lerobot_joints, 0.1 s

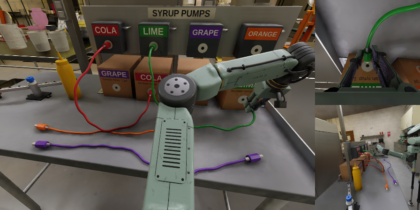R joints -15 111 83 79 -88 -95 -76, 816 -242 77, 36 8 -93, -21 98 0, 24. Torso joints 600. Camera 241 22 430, 79 20 -57, 25 -97 0
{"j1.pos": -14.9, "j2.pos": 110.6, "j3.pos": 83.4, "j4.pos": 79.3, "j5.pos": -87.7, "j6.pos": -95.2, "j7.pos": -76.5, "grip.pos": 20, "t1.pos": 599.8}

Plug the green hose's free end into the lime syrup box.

{"j1.pos": -14.0, "j2.pos": 110.6, "j3.pos": 84.1, "j4.pos": 76.8, "j5.pos": -87.6, "j6.pos": -94.8, "j7.pos": -75.2, "grip.pos": 0, "t1.pos": 599.0}
